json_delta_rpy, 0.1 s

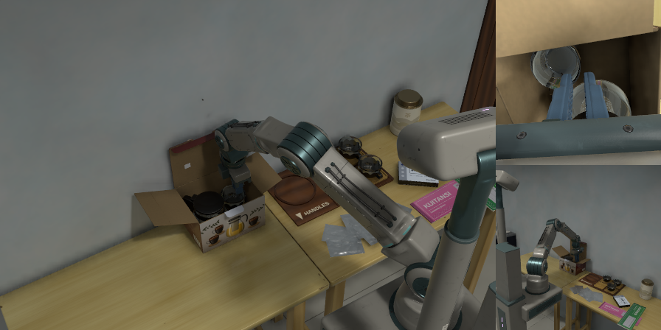R 675 162 869, 8 -8 -99, -99 7 -9, 12. Base. Camera -489 733 2214, 64 -33 -70, -49 -87 -3

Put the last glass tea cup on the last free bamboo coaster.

{"arm": {"position": {"x": 0.4, "y": 0.1, "z": -4.9}}}
